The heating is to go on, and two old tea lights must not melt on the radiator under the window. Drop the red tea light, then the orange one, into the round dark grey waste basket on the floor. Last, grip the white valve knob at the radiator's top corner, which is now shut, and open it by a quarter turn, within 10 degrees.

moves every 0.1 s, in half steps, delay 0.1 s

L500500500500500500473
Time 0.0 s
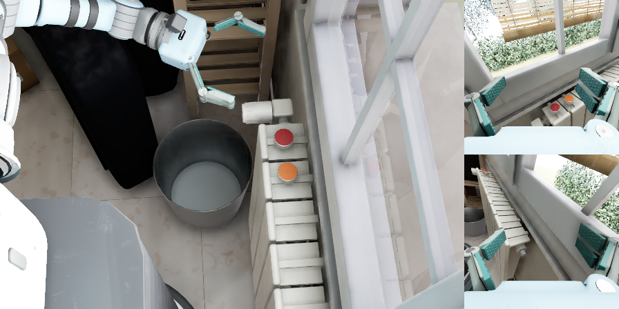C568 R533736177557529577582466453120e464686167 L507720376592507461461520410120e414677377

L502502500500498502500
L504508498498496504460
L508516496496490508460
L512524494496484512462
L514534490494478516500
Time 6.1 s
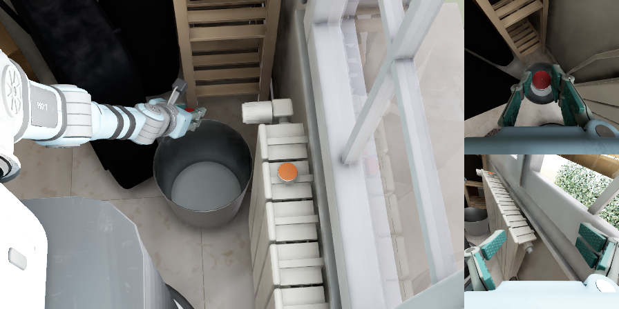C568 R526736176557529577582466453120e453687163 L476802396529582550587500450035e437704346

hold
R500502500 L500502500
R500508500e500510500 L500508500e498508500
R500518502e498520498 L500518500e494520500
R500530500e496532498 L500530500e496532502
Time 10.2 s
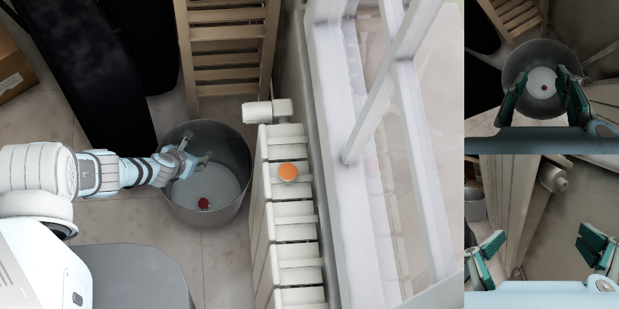C568 R526797176557529577582466453120e453748163 L476863396529582550587500450053e437764346

hold
L504490506502500500500
L510478512504502498500
L517460522508504496500
L525442529510504494500
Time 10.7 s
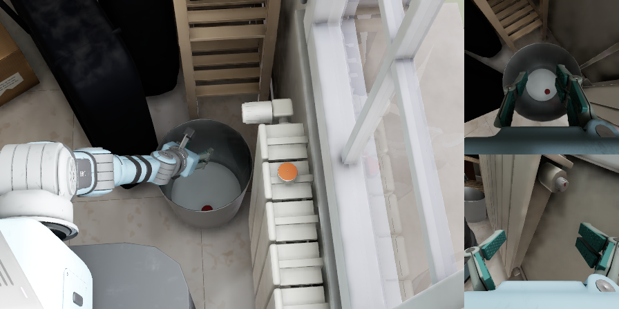C568 R526797176557529577582466453120e453748163 L478858398530580552586500449053e432764348

L531422533512506494500
L533406537512508494500
L533402535508506494500
L533402533506506494500
L533398533504506498500
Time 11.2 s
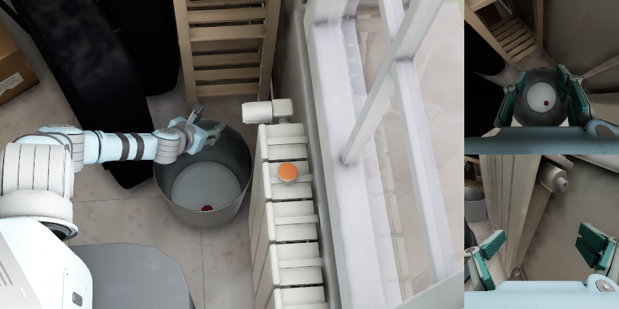C568 R526797177557529577582466453120e453748163 L487834407537574556583500445052e419756359

L531400531502506500500
L533400529502506502500
L533400527502504504500
L533398523502504504500
L534398519504504506500
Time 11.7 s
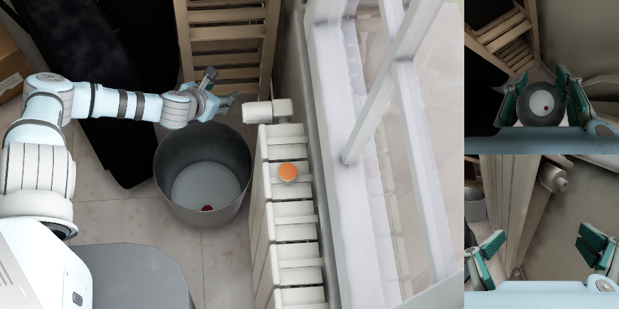C568 R526797177557529577582466453120e453748163 L494810413537575555581503441052e418744373

L536396513506504506500
L536398507508504506500
L538400495508506506500
L542400485506508504500
L541406469504510502500
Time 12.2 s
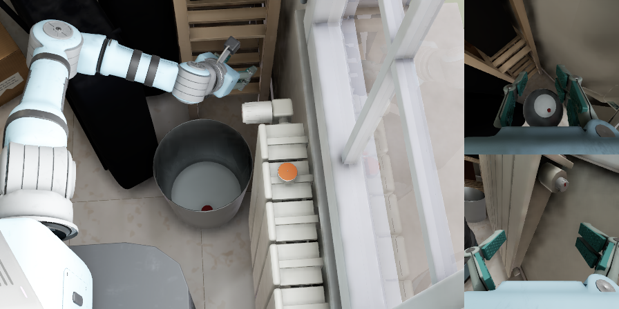C568 R526797177557529577582466453120e453748163 L504780414537573557577511437052e426721388

L543408455502514502500
L541418443500518502500
L538430433496522500500
L536438421492528498500
L532448417492532498500
